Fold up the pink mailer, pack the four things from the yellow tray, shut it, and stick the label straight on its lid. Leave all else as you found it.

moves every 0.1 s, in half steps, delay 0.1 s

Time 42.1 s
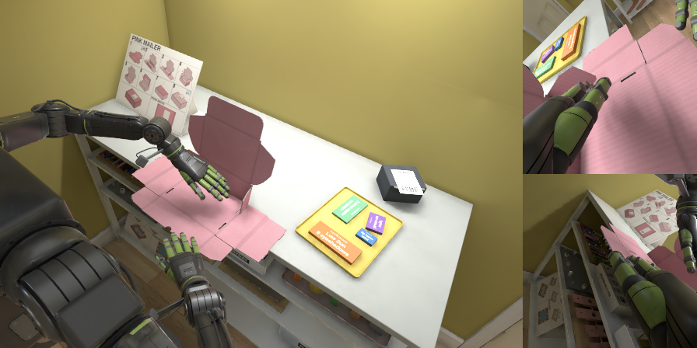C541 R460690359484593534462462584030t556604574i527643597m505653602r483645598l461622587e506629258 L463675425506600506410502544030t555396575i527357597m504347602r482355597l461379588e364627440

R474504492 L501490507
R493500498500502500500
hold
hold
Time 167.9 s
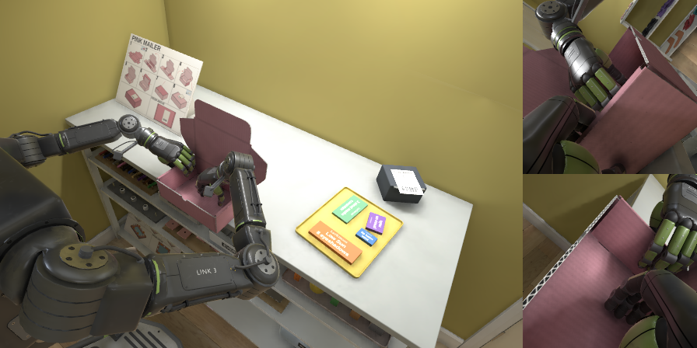C541 R476681422505600507419500559053t515513624i521583625m504580625r487580621l473583610e506640334 L449677447549587503425541552014t515466623i521439624m505437624r487434621l473431609e343647427

Rt500508499 L496478504490500495500
Rt500505500i500494500m500501500 L497480506t505474490i500509498m500507498
Rt501500500i500497500 L497490503496498498500t503474490i500508498
Rt501498501i500498500 L499492501497498497500m500507498
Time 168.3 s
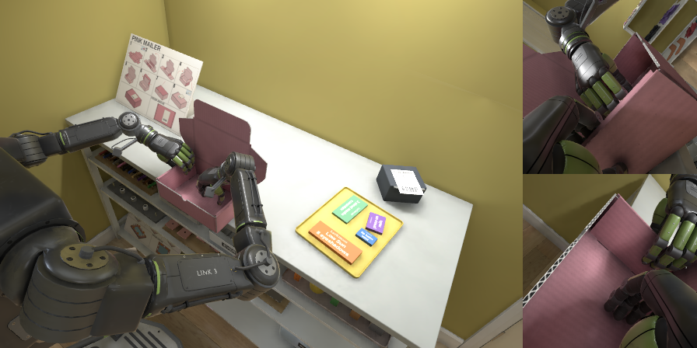C541 R476681423505600508419499559045t514519624i521580625m504578625r487580621l473583610e506640334 L449675448550587499426544552013t518466623i521439624m505437624r487435621l473432609e343647428

Rt501497501 Lt502474489i499508497m500507497
Ri500499500m500501500
Rt501496501
Lt502474489
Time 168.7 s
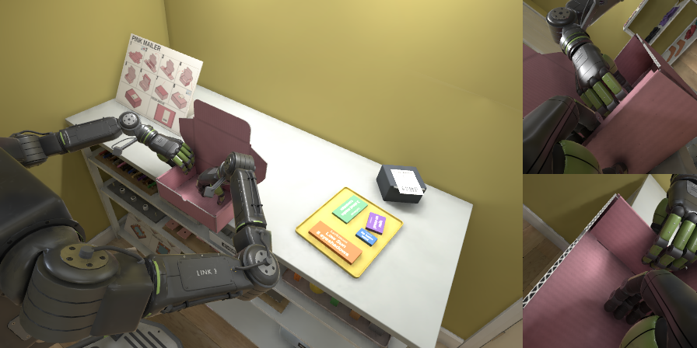C541 R476681423505600508419499559046t514519624i521580625m504579625r487580621l473583610e506640334 L449675448550586498427544552013t517466623i520439624m504438625r487435621l473432609e344647428

L501494499501498504500t501474489r501504499
L502496496504498510500t501480492i500506498m500505498r501503499l500504499
L502498493505498514500t500493498i500502499m500502499r500501500l500501500
Rt501496501i501500501 L502502490505500514500t500501500i500499500m500499500r499498500l500498500
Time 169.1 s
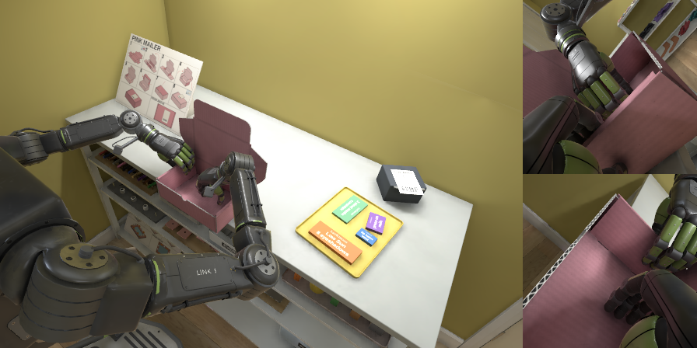C541 R476681423505600508419500559047t514518624i520580625m504580625r487580621l473583610e506640334 L449675448545589500424539552013t517466623i520439624m504438624r488435621l473433609e344645429

L502508487504502523500t500503500i500497500m500497500r499497500l499496500
L502516485507504532500t501500500i500499500m500499500r500498500l500498500
Ri500501500 L504518486505504536500t501502500i500498500m500498500r500498500l500497500
L504518486504502537500i500499500r500501500l500498500
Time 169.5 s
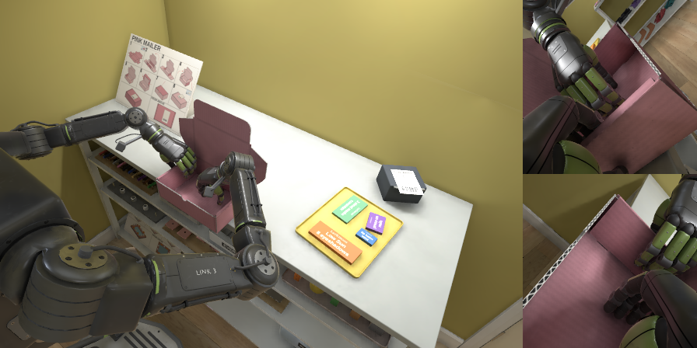C541 R476681423505600508419499559047t514518624i521579625m504580625r487580621l473583610e506640334 L448677446528596503420522555018t517469624i520437624m504436624r487433621l473430609e348642432

L502514487504502534500i500500501
L502510490504502531500t498501500i501501501m500503501r500504501l500505500
L502506496503500519500i501498501m500499501r500505501l500508500
L501500499t499493499i500501499m500501500r500505500l500508500
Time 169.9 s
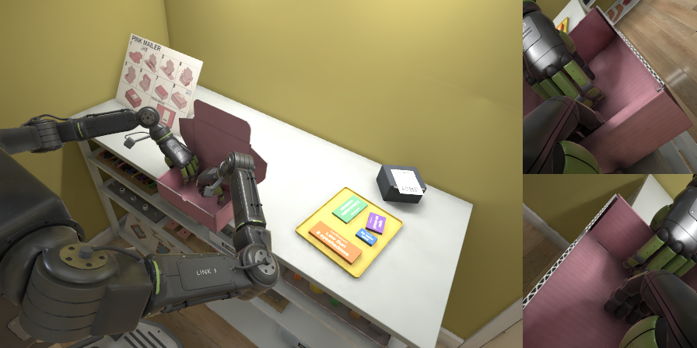C541 R476681423505600508419500559047t514518624i520579625m504580625r487580621l473583610e506640334 L448680444505600505418501557021t516471624i521436625m504436625r487435622l473431609e356638435

L496500501500500500500t501481494i499508497m500503498
L494498503497500497500t503471489i499514495m500507497r501505498
L494498503496500496500t503472489i500514495m500507497r501506498
L497496503496500493500t503475490i500514496m500507498r501507498l500501500
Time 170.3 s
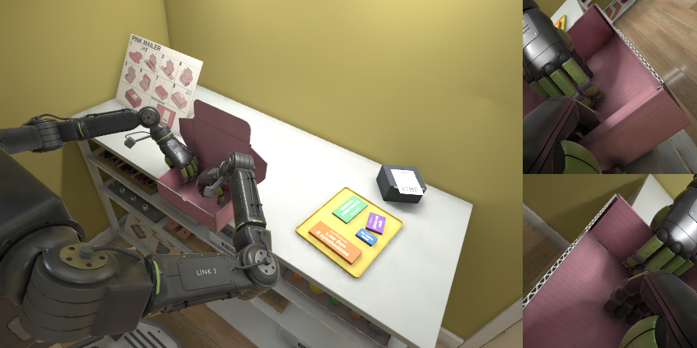C541 R476681423505600508419500559047t514519624i521580625m504580625r487580621l473583610e506640334 L447681444505600505417502556013t515465623i520438624m504437624r487437622l473437609e356637435

L500494500497500494500i500513496m500507498l500502500
L504494496t502479491i499511496r500503499l500503500
Li499512495m500505498
Lt503477490i499512495m501505498r500503499l500502500
Ll500502500
hold
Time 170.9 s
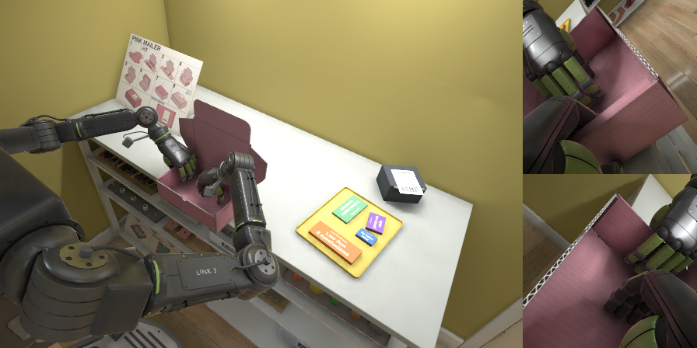C541 R476681423505600508419500559047t514518624i520579625m504580625r487580621l473583610e506640334 L446681445508600503418504556004t515461622i521442624m504441623r487441621l473440609e355638435

Li500513496m500506498r501504499
Ll500502499
L504494496500500497500t502479491i499511496m500505498
L503496497511498488500t502482492i499509496m500504498
L504496499522498480500t501483494i499508497m500503499r500503499l501501500
L506496503530496476500t501485495i500506498e456504493
L507496505532496476500t501486495l501501500
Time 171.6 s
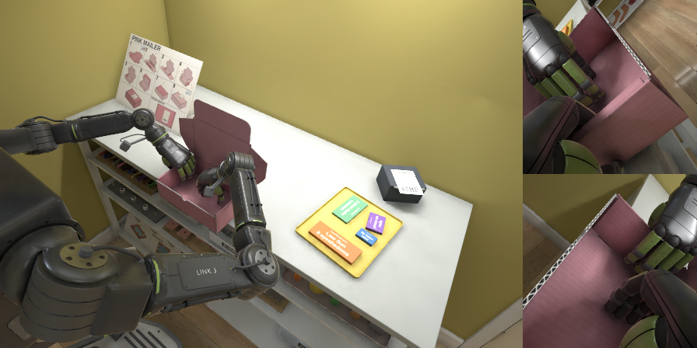C541 R476681423505600508419500559047t514518624i520579625m504580625r487580621l473583610e506640334 L446681445514598511418506557005t516462623i521443624m504442624r488441621l472440609e351639434

R505522490499500501500 L508496506532496476500i499505498m500503499
L508498506532496476500t499487495
L507500505531496478500i499504498
L504500504529496479500t499488496i500504499m500503498
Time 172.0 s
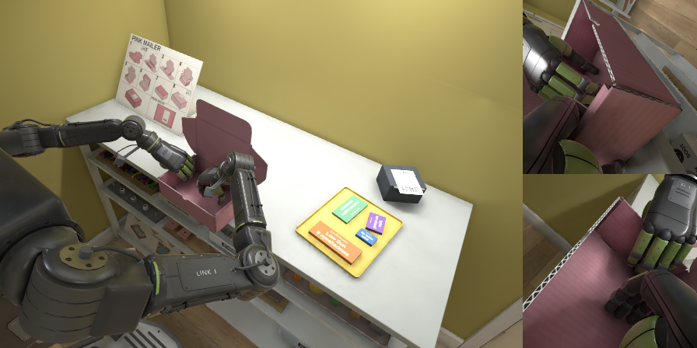C541 R476681423505600508419499559047t513518624i520580625m504580625r487580621l473583610e506640334 L448681446529590532418506556005t517462623i521443624m504441624r488440622l473439610e343640432

L503502503528496480500
L501504501526498482500
L501506501522498486500t498488496i500502500
L497512500519498485500t498487495i500502499m500502499
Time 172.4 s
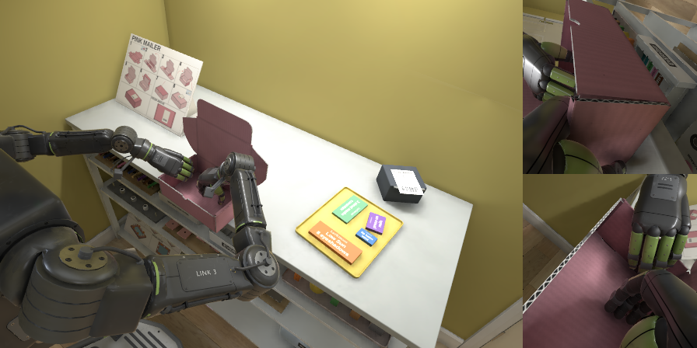C541 R476681423505600508419499559047t513518624i520580625m504580625r487580621l473583610e506640334 L449680447540578549418507556006t517463624i521443624m504442624r488440622l473439609e337643428

L497516500519498485500
L496520498519500488500t500486495i500504498m500501500r500502499l499501500
R502526493 L497522500516500491500
hold
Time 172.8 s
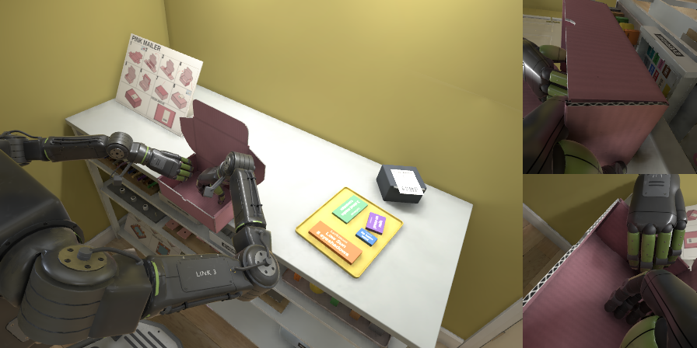C541 R476681422506599508419500559047t512518624i520580625m504580625r487580621l473583610e506640334 L449679447544570556417507556006t517464624i521444624m504442624r488441622l473439609e335646426

Ll500502499
hold
hold
L500516503496502501500t500483493i499505498m500502499
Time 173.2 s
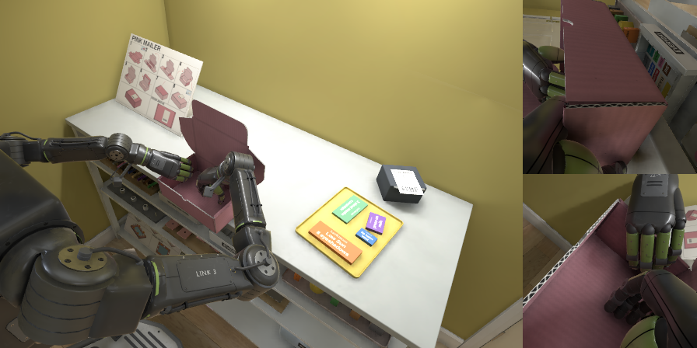C541 R476681422506599508419500559047t512518624i520580625m504580625r487580621l473583610e506640334 L449679447543569557417506555006t517464624i521444624m504441624r487440622l473440609e335646425

L501510504485502511500t501477490i499508497m500504498r500503499
L504500504479502513500t502476489i499509496
R503518492 L504492502481502512500t502475489i500510496m500505498r501504499
R503498492 L504490502487502506500
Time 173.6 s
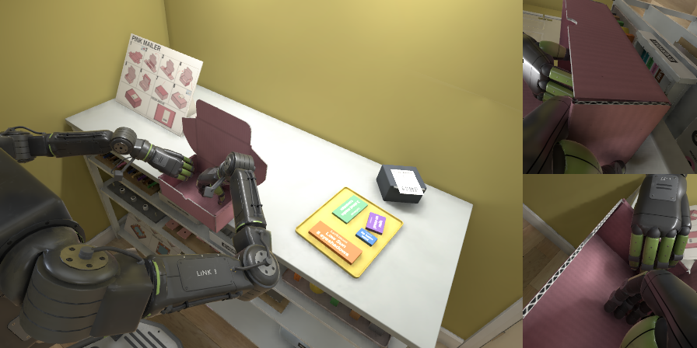C541 R476681423505600508419499559048t512517624i520579625m504580625r487580621l473583610e506640334 L449680447537579549417505555005t516462623i520444624m504442624r487440622l473439609e338643429

R503476492
R502472493 Ll499501500
Rt500498500 Lt502477490i499512496l499501500
hold
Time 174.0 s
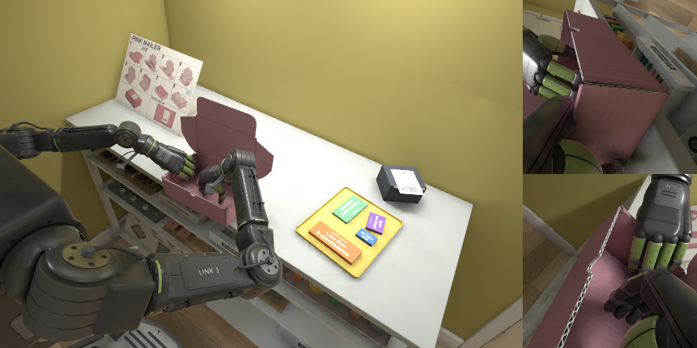C541 R477678422505600507419500559050t515515625i521580625m504580625r487580621l473583610e507639334 L449679448535583543417506555004t517461623i522443624m504442624r488442621l473440609e340642430

hold
L500498497
hold
hold
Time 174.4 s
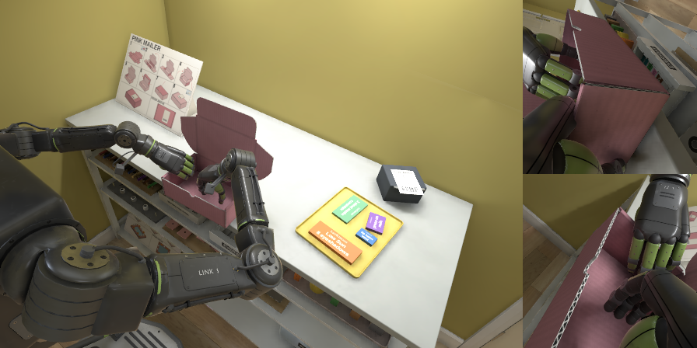C541 R477678422505600507419500559052t515513625i521580625m504580625r487580621l473583610e507639334 L449679448535583544417506555004t517461623i522443625m504442624r488441622l472440609e340642430

L499494496t501478490i499513494l501501500
L497492494
hold
hold
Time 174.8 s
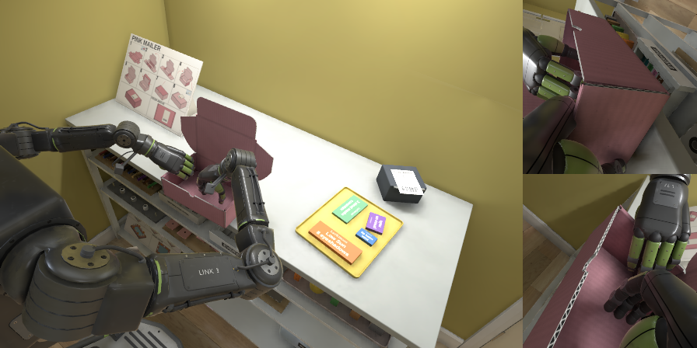C541 R477678422505600507419500559052t515513625i521580625m504580625r487580621l473583610e507639334 L449679447535583544417506555004t517462623i522443624m504442624r488441622l473440609e339641430

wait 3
R499498496 L497498497
L496496496
R499498496
hold
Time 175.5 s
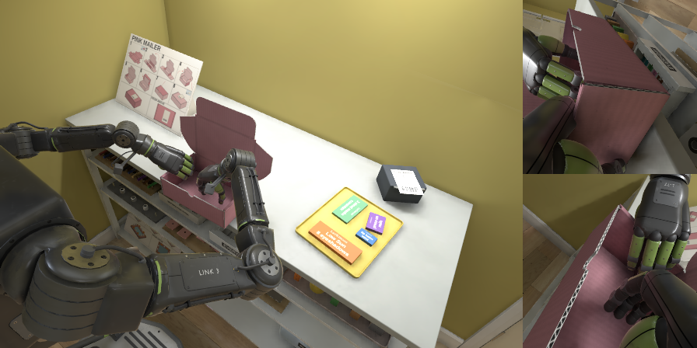C541 R477678421505600507419500559052t515513625i521580625m504580625r487580621l473583610e507639333 L449678447535583544417506555004t517462623i522443624m504442624r488441622l473440609e339641430

hold
hold
R507452496497504500500
R517408492494506503500
R533396486497506503500 L499498501
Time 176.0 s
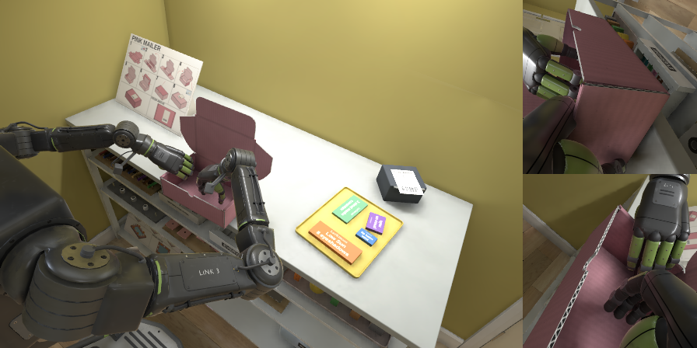C541 R477675421505600506420500560052t515513625i521580625m504580625r487580621l473583610e508638334 L449679447535583544417506555004t517462623i522443624m504442624r488441622l473440609e339641430

R547416474497504503500 L500500508
R568442465499506501500 L500498521500502497500
R588468461500508500500 L503498533500504497500
R601486460500510500500 L502496544500504500500
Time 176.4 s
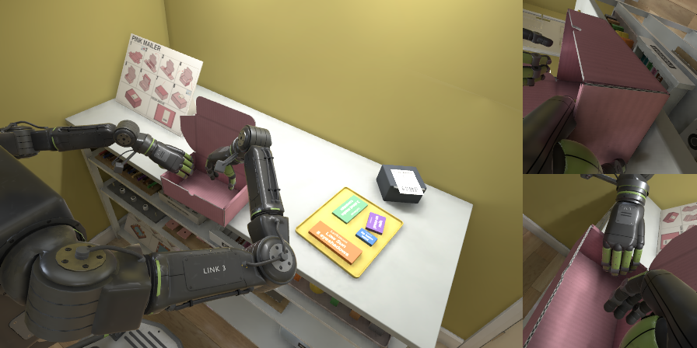C541 R487657417503600504422500563052t515513625i521580625m504580625r487580621l473583610e514630331 L449679449536583543417506556004t517462623i522443624m504442624r488441622l473440609e339641431

R605492464500510500500 L502496544500504500500
R606500472500510500500 L502496547500504500500
R602504481500510500500t500495500i500505500m500505500r500505500l500504500 L502498547499504499500t500478490i498514494m501505499r500503499l499501500
R584512494499508501500 L499498538500504497500
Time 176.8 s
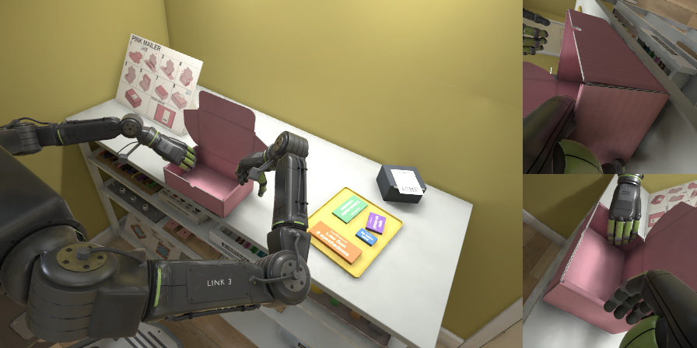C541 R509655409503600504427500568052t515513625i521580625m504580625r487580621l473583610e518627322 L449679459537583542419506558004t517462623i522443624m504442624r488441622l473440609e342639433

R565516506497506500500t500495500i500505500m500505500r500505500l500504500 L499498525
R547520514496506501500t500494500i500506500m500506500r500506500l500504499 L499498514500502500500
R542520516t500494500i500506500m500506500r500506500l500505499 L498496510m500504498l500502500
R540522518497504503500t500491500i500508500m500509500r500508500l500507497 L498496507
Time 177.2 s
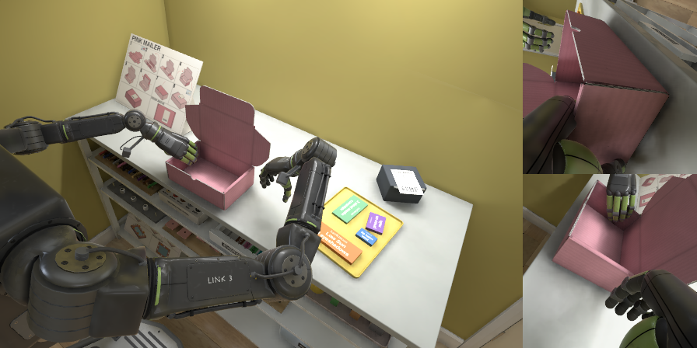C541 R525659410502600502431500572065t515507625i521587625m504586625r487587621l473589609e518625325 L449679466538583541421507560004t517462623i520443624m505442624r488442622l472441609e344639433

R539520516497504503500i500506500 L498496507
R522512510
R506502503m500501500l500501500 L499498501
R499498499
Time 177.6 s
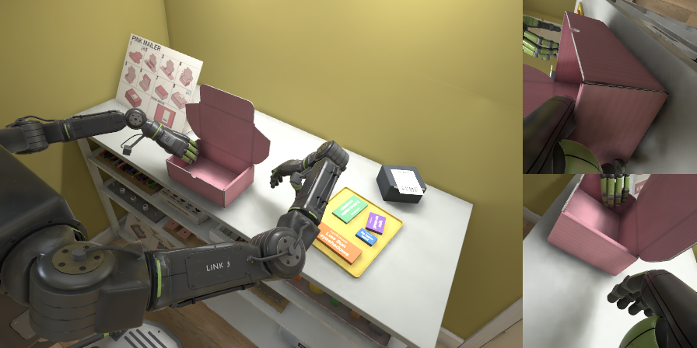C541 R532663413499600500433500574082t514498625i521595625m504595625r487595621l473596606e516623333 L449679467538583541421507560004t517462623i520443624m505442624r488442621l472442609e345638434

hold
hold
Ll501502499 B505494500
B513484499
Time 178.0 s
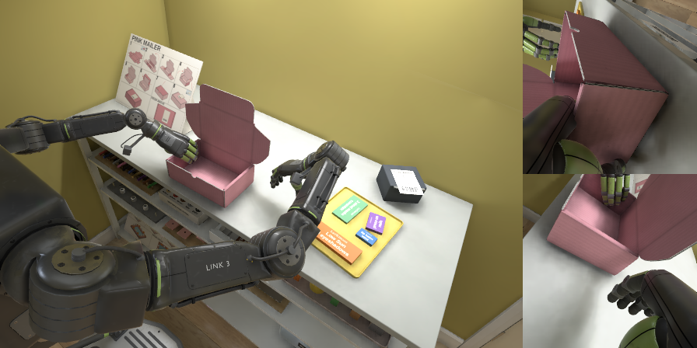C541 R532663413500600500433500574082t514498625i521595625m504595625r487595621l473596607e516623333 L449679467538583541421507560004t517462623i520443624m505442624r488442621l472442609e345638434

B522473499
B529464498
B535457498
B538453498
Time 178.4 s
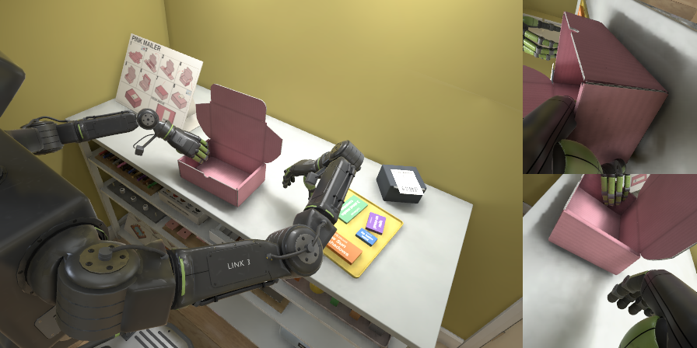C541 R545663414500600500433500574082t514498625i521595625m504595625r487595621l473596607e528622334 L462679468538583541421507561004t517462623i520443624m505442624r488442621l472443609e359639434

B539452498
B538454498
B534459499
B527467499
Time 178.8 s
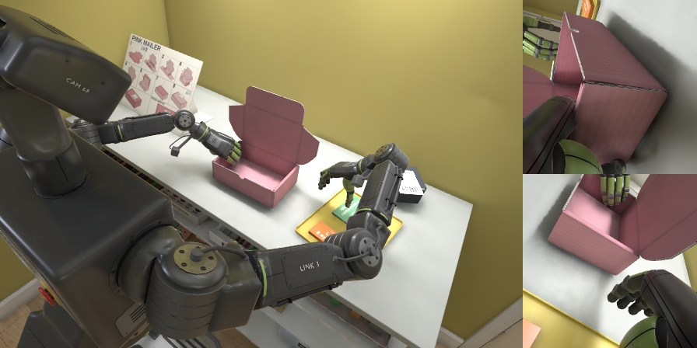C541 R572663414500600500433500574082t514498625i521595625m504595625r487595621l473596607e555623334 L490679469538583541421506561004t517462623i520443624m505442624r488442621l472443609e385638436

L493496498 B519476499
B511486499
hold
hold
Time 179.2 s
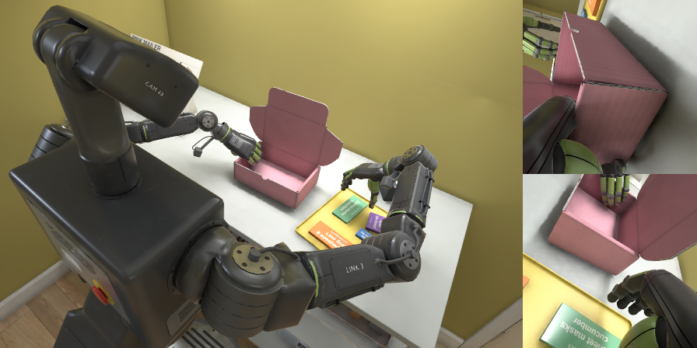C541 R587663414500600500433500575082t514498625i521595625m504595625r487595621l473596607e569623334 L505679469538583541421506561004t517462623i520443624m505442624r488442621l472443609e399638437

hold
Lt500479491i500515493l501500500
L504498499500502500500
hold
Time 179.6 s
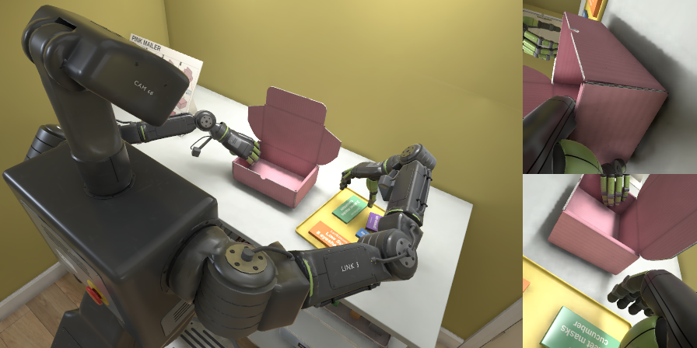C541 R586663414500600500433500575082t514498625i521595625m504595625r487595621l473596607e569623334 L504679469539583541421507561004t517462623i520443624m505442624r488442621l473442609e399638437

hold
hold
hold
L499498499
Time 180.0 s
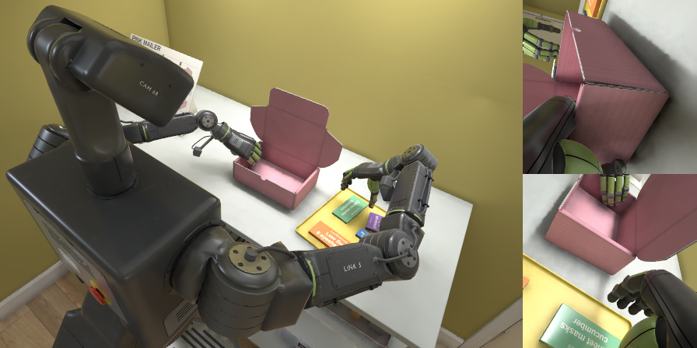C541 R587663414500600500433500575082t514498625i521595625m504595625r487595621l473596607e569623334 L504679469539583540422506562004t517462623i521443624m505442624r488442621l473442609e400638437

L494498503501500499500
L484500509504500496500
L480502511504500496500t499484494i500510496m500503499r500501500
L486500505503500497500t498488496i500508497m500501500
